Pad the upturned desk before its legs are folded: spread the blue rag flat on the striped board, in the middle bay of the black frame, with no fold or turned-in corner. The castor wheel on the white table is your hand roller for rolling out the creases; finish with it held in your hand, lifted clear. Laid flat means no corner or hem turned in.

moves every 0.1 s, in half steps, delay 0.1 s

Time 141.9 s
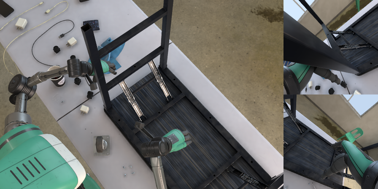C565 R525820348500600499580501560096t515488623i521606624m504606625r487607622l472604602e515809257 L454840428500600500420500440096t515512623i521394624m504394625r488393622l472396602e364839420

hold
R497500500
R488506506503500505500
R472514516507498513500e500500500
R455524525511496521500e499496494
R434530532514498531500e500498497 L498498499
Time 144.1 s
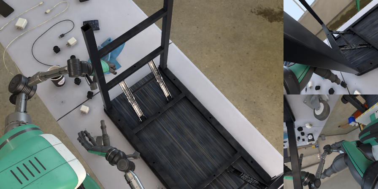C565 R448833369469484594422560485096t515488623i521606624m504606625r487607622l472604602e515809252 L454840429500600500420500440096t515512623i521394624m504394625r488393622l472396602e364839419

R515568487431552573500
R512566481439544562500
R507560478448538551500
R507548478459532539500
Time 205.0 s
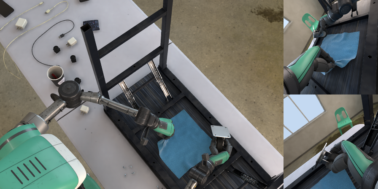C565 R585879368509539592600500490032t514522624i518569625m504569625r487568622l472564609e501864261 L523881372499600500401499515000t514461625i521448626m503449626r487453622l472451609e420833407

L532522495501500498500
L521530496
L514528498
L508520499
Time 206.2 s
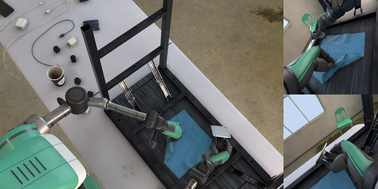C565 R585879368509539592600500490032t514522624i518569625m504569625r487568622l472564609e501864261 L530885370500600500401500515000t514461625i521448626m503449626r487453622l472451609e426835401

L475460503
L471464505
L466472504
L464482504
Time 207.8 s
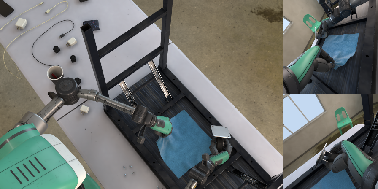C565 R585879368509539592600500490032t514522624i518569625m504569625r487568622l472564609e501864261 L519876372500600500401500515000t514461625i521448626m503449626r487453622l472451609e417831410

L510528497
L515528497
L518526496
L518524496
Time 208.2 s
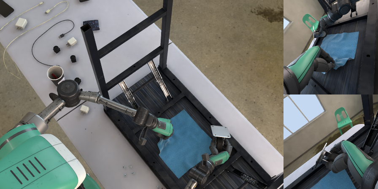C565 R585879368509539592600500490032t514522624i518569625m504569625r487568622l472564609e501864261 L521881372500600499401500515000t514461625i521448626m503449626r487453622l472451609e418833408

L514524495
L508520499
L503514500
L502506501
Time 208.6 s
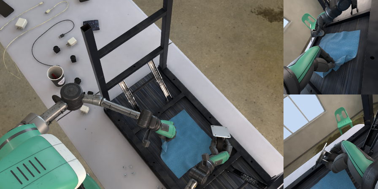C565 R585879368509539592600500490032t514522624i518569625m504569625r487568622l472564609e501864261 L524887371500600499401500515000t514461625i521448626m503449626r487453622l472451609e421836406

L500502500
hold
Li496530483
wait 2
L498498499t508452469i496529484m503514492r500499500l500499500
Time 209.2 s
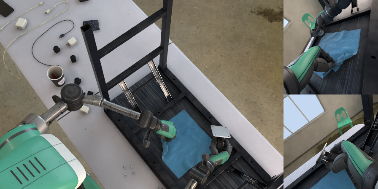C565 R585879368509539592600500490032t514522624i518569625m504569625r487568622l472564609e501864261 L524888371500600499401500515000t515461625i522448626m503449626r487453622l472451609e421836405

L498496499t504471485i498513494m502502497r499490501l498491502
L500494500t501503498i499487501m501483501r499480501l498476502
L500488500t500525500i500475500m501474501r500474500l500474500
L500474500t500531500i500476499m501479499r501482499
L497462498501500496500t500522500i500484498m501487499r501489499l501491499
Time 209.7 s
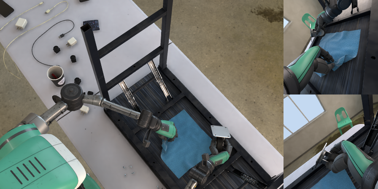C565 R585879368509539592600500490032t514522624i518569625m504569625r487568622l472564609e501864261 L524886371500600499401500515015t515465624i521436627m503433626r486434623l470430611e421836405

L487462497500498484500t500507499i500494499r500493499l501493499e473488525
L477468494497494472500
L471478492497494465500
L470484489497494465500
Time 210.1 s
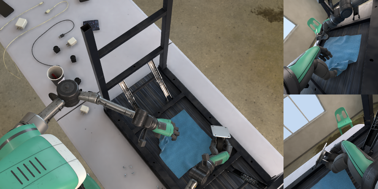C565 R585879368509539592600500490032t514522624i518569625m504569625r487568622l472564609e501864261 L522879371511599499401511513051t515486624i521420625m504421625r487421621l472419610e415834410

L476490492497496472500i500501500
L483492492496496479500
L491496495499498489500
hold
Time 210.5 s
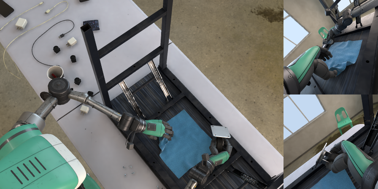C565 R585879368509539592600500490032t514522624i518569625m504569625r487568622l472564609e501864261 L518876369533594498406533508050t515486624i521421625m504421625r487420621l472418609e405840414

hold
hold
L508502506
L515506514
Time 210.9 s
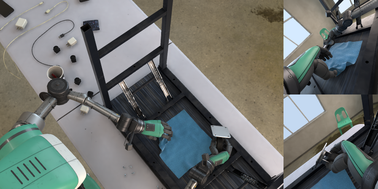C565 R585879368509539592600500490032t514522624i518569625m504569625r487568622l472564609e501864261 L518876369534594498406534508050t515486624i521421625m504421625r487420621l472418609e404840414

L522512520
L529514525
L526512523
L518508516
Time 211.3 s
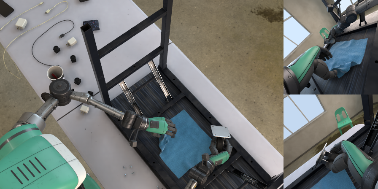C565 R585879368509539592600500490032t514522624i518569625m504569625r487568622l472564609e501864261 L523879374534594497406534508050t515486624i521421625m504421625r487420621l472418609e406840413

L509504507498500499500
hold
hold
hold
L498506499
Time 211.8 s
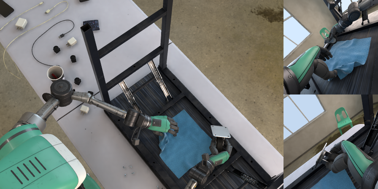C565 R585879368509539592600500490032t514522624i518569625m504569625r487568622l472564609e501864261 L525880375534594497406534508050t515486624i521421625m504421625r487420621l472418609e408841413

L498512499
L497520498502498501500e501504498
L495526496e500506497
L497522498
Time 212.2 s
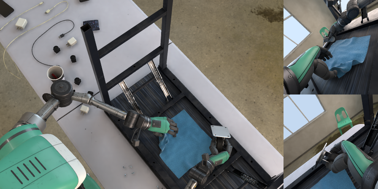C565 R585879368509539592600500490032t514522624i518569625m504569625r487568622l472564609e501864261 L525883375534594498406534508050t515486624i521421625m504421625r487420621l472418609e408842412

L497516498
L498508499
hold
hold
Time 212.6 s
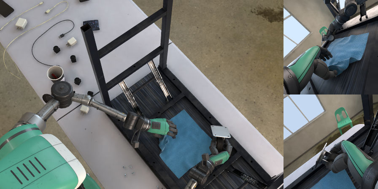C565 R585879368509539592600500490032t514522624i518569625m504569625r487568622l472564609e501864261 L525886374534594498406534507050t515486624i521421625m504421625r487420621l472418609e407843412

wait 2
L499500502
L499502502
hold
L498502499
hold
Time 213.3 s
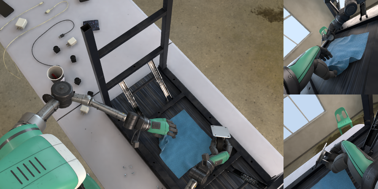C565 R585879368509539592600500490032t514522624i518569625m504569625r487568622l472564609e501864261 L525887375534594498406534507050t515486624i521421625m504421625r487420621l472418609e407843412

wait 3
L500500500
L500502500
hold
L498502499t500500501
hold
L500502500
hold
Lt501500500
hold
L497504500
L488502499t501501500
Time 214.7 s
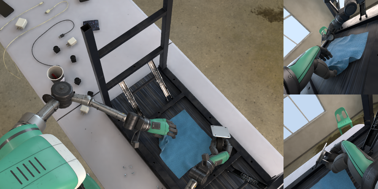C565 R585879368509539592600500490032t514522624i518569625m504569625r487568622l472564609e501864261 L524887374534594498406534507049t515485624i521421625m504421625r487420621l472418609e407843412

L477502497
L468502495
L461502495t501503500
L458502495
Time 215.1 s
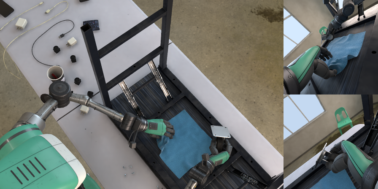C565 R585879368509539592600500490032t514522624i518569625m504569625r487568622l472564609e501864261 L520887374534594498406534507047t515483624i521421625m504421625r487420621l472418609e404844413

L460502496t501504501
L468502495t500505501
L480502497
L488502499t500506500
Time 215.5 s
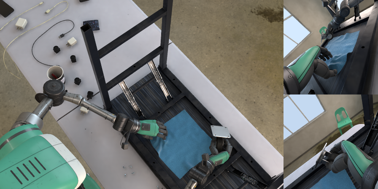C565 R585879368509539592600500490032t514522624i518569625m504569625r487568622l472564609e501864261 L513887373534594498406534507048t516484625i521421625m504421625r487420621l472418609e397845415

hold
hold
Lt500505500
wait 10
L500504500
L500506500
hold
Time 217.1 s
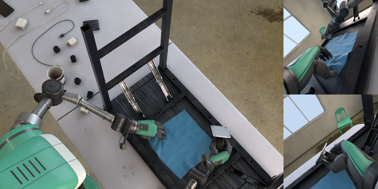C565 R585879368509539592600500490032t514522624i518569625m504569625r487568622l472564609e501864261 L511887373534594498406534507050t515486624i521421625m504421625r487420621l472418609e396845416

Lt500504500
hold
hold
L499508502
L499506502
Lt500504500
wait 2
R500498500
R500496500 L500506500t499504501
R500492500
R500480500
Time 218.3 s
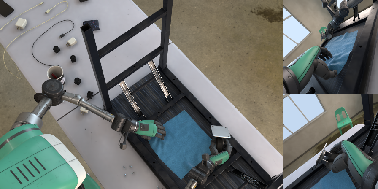C565 R585879368509539592600500490032t514522624i518569625m504569625r487568622l472564609e501864261 L511887373534594498406534507050t515486624i521421625m504421625r487420621l472418609e396845415

R492468501498498499500m500485494r500493498l504500500 L499508502
R464462504497494500500
R433466508494488501500 Lt500503500
R412478512493484499500t504547478l497499500 L499506502
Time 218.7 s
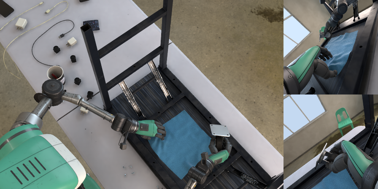C565 R582873368508540591600500492032t513522624i518569625m503569625r486569622l475565609e502863259 L511887373534594498406534508050t515486625i521421625m504421625r487420621l472418609e396845416

R401488514493482499500l500499500
R395494514493480499500e492504465 Lt500504500
R395496514493480499500e495500471 L499508502
R396498515493480499500e493502477
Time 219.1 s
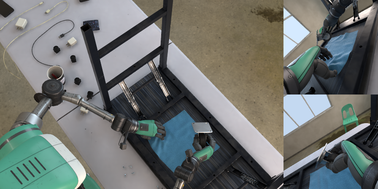C565 R561870371497545589600499504032t513522624i518569625m502569625r486569622l475565609e500865252 L511887373534594498406534507050t515485625i521421625m504421625r487420621l472418609e396845416

R408506514494482501500e492506484
R439528510496488502500e490510490 L500506500
R469542504497494500500e488514493
R489538501l499500500e490512497 L500508500t500505500
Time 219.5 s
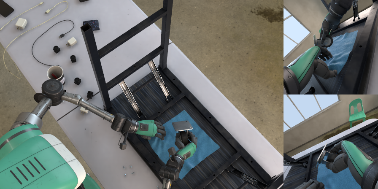C565 R543873373487548586599500515032t513522624i518569625m502569625r486569622l476564609e498866249 L511887373534594498406534507049t515485624i521421625m504421625r487420621l472418609e396845415

R497526500e493506499
R500512500 L499506502
R500502500
Rt505547478l498499500 L500508500
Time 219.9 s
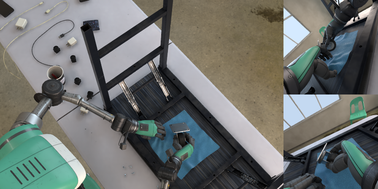C565 R541879374486549586599500516032t513522624i518569625m502569625r486569622l475565609e496868248 L511887373534594498406534507049t515485624i521421625m504421625r487420621l472418609e396845415

hold
hold
Rt503547478l503497499
R508500499 Lt501505501
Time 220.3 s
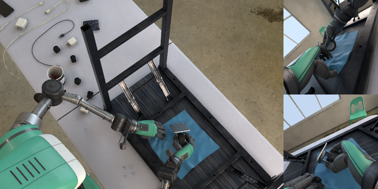C565 R541879373486549586599500516032t514522624i518569625m502569625r486569621l473564609e496868248 L511887373534594498406534507049t515485624i521421625m504421625r487420621l472418609e396845415

R517500498502500501500
R535500494l500501500
R551500494504500501500 Lt501506500
R560500491
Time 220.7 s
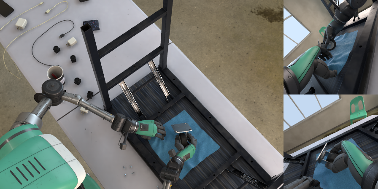C565 R545879373485548586599501517032t514522624i518569625m502569625r486568621l475563609e497867248 L511887373534594498406534507049t515485625i521421625m504421625r487420621l472418609e396845415

R560500491504500501500t504547478m501486495l498500500
R559500493506500499500
R559500493
R559500493503500500500
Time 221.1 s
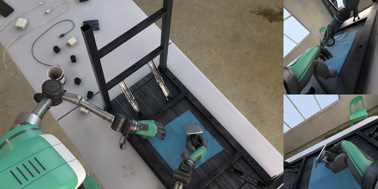C565 R557879371485545588599500517032t514522624i518569625m502569625r486568621l473564609e501862250 L511887373534594498406534508049t515485624i521421625m504421625r487420621l472418609e396845415

R560500491504500501500t502547478l500499500
R559500490504500501500
R557500492504502501500 Lt501506501
R559500493504502501500
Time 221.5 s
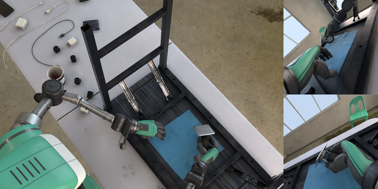C565 R570879370484542589599500517032t514522624i518569625m502569625r486568621l473563609e506856252 L511887373534594498406534508049t515485624i521421625m504421625r487420621l472418609e396845415

R558500494 Lt501507501
R549500493503500500500 L499508502
R536500496 Lt501507500
R520500498503500500500t502547478l503498500
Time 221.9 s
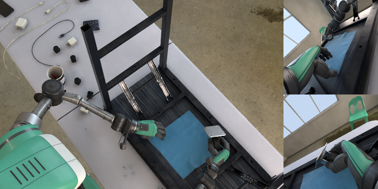C565 R582879368485540590599501516032t514522624i518569625m502569625r486568621l473563609e508853258 L511887373534594498406534508049t515485625i521421625m504421625r487420621l472418609e396845415

Rl500499500
Rt501547478l502499500
hold
hold
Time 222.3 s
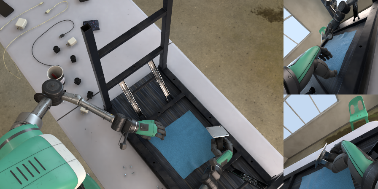C565 R584879368485539591599501516032t514522624i518569625m502569625r486568621l474563609e508854260 L511887373534594498406534508049t515485625i521421625m504421625r487420621l472418609e396845415

Rl499499500
Lt501508500
hold
hold
Rt502547478l499500500
Lt500508500
hold
hold
Rl498500500
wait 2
Rt501547478l501501500
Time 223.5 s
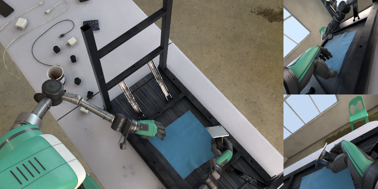C565 R584879368485539591599501516032t514522624i518569625m502569625r486568621l472563609e508854260 L511887373534594498406534507050t515486624i521421625m504421625r487420621l472418609e396845415

hold
hold
Rr500494498l500498500
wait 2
Rt501547478r501495499l503500499
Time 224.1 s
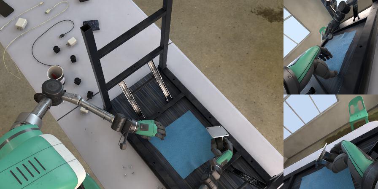C565 R584879368485539591599500516032t513522624i518569625m502569625r485568621l473563609e508854260 L511887373534594498406534507050t515486624i521421625m504421625r487420621l472418609e396845415

Lt499507500
hold
Rm502485494l499500500
hold
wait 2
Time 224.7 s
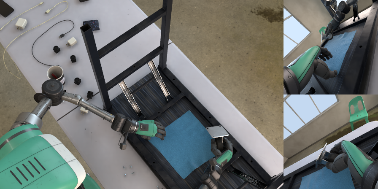C565 R584879368485539591599501516032t513522624i518569625m502569625r486569621l474564609e508854260 L511887373534594498406534507050t515486624i521421625m504421625r487420621l472418609e396845415

Rl498499500
hold
Lt500506500
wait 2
L500506500
hold
L500508500
L499508502t500505500
hold
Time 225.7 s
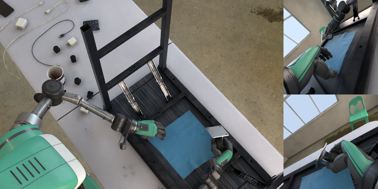C565 R584879368485539591599501516032t513522624i518569625m502569625r486569621l472563609e508854260 L511887373534594498406534507051t515486624i521421625m504421625r487420621l472418609e396845415

Rt502547478l499499500
hold
hold
Rl499500500 Lt500505500
hold
Lt500504501
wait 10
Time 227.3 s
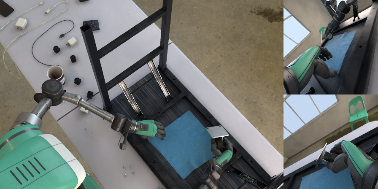C565 R584879368485539591599500516032t513522624i518569625m502569625r486569621l471564609e508854260 L511887373534594498406534507050t515486625i521421625m504421625r487420621l472418609e396845415

hold
hold
hold
Lt500504500
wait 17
Lt501504500
hold
hold
hold
hold
hold
hold
hold
hold
Lt500503500
hold
hold
Lt500503501
hold
hold
hold
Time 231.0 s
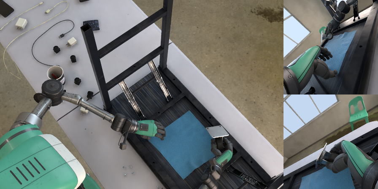C565 R584879368485539591599500516032t513522624i518569625m502569625r486569621l471564609e508854260 L511887373534594498406534508049t515485624i521421625m504421625r487420621l472418609e396845415

hold
R500498500
R500496500 Lt500504500
R502484501t501547478l501499500
R496470499
R471460492498498499500
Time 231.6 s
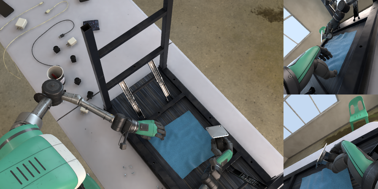C565 R584877368485539591599501516032t511522624i518569625m502569625r486569622l471565609e508853260 L511887373534594498406534508050t515486624i521421625m504421625r487420621l472418609e396845415

R438464485497494498500
R414474476494492498500
R400488472493490499500t504547479l501497499
R394492473494490498500
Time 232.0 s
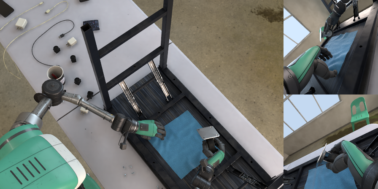C565 R570871364482543589598500520032t511522624i518569625m502569625r486570622l471565609e509849248 L511887373534594498406534507050t515486624i521421625m504421625r487420621l472418609e396845415

R393496475494490498500
R396496474494490498500
R403502475494490498500
R430522483496492499500t505547478l500497500
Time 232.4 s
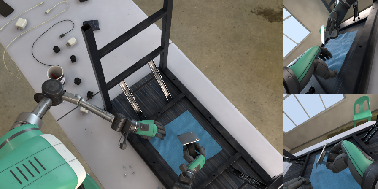C565 R548871358477547585596499526032t511522624i518568625m502569625r486570621l471565609e503849233 L511887373534594498406534507049t515485624i521421625m504421625r487420621l472418609e396845415

R462542490497494500500
R485542496
R496530499t506547478l500499500
R499516502
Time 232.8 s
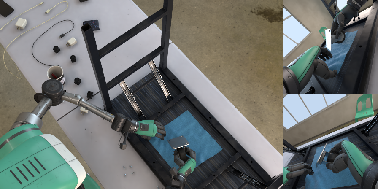C565 R540878356474548584596500529032t511522624i518568625m502569625r486570621l470564609e500851229 L511887373534594498406534507049t515485624i521421625m504421625r487420621l472418609e396845415

R500506500
hold
hold
L500508500
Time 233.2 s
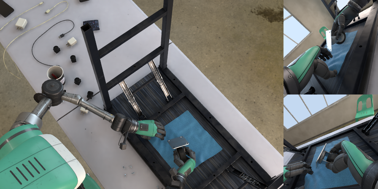C565 R540879356474548584595499530032t512522624i518569625m502569625r486569621l471564609e500852229 L511887373534594498406534507049t515485624i521421625m504421625r487420621l472418609e396845415

R502504497
R509502495 Lt500505501
R519502489
R532502479
R541502474499500502500
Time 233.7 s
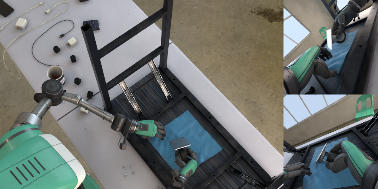C565 R543879355474548584595500530032t513522624i518569625m502569625r486569621l471564609e500851229 L511887373534594498406534507049t515485625i521421625m504421625r487420621l472418609e396845415

R545502472l502500500
R545500472 Lt500506500
R544500473
R541500474
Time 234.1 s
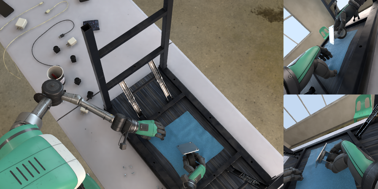C565 R552879348474549583596501530032t514522624i518569625m502568625r486568621l472564609e502844227 L511887373534594498406534508049t515485625i521421625m504421625r487420621l472418609e396845415

R532500479l500499500 Lt500507500
R521500486
R509500495500498500500
hold
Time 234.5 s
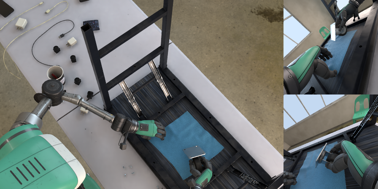C565 R558879345474549583596500530032t514522624i518569625m502568625r486568621l473563609e503841226 L511887373534594498406534508049t515485624i521421625m504421625r487420621l472418609e396845415

hold
hold
Lt500507500
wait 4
Lt501508500
Rt502547478
hold
hold
Rt501547478l504500499
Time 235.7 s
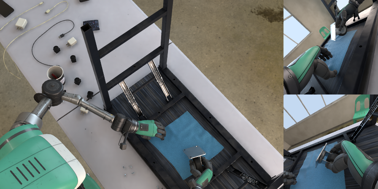C565 R558879345473549583595501530032t514522624i518569625m502569625r486568621l473563609e503841226 L511887373534594498406534507049t515485624i521421625m504421625r487420621l472418609e396845415

hold
Rl502498499
Rl499500500
hold
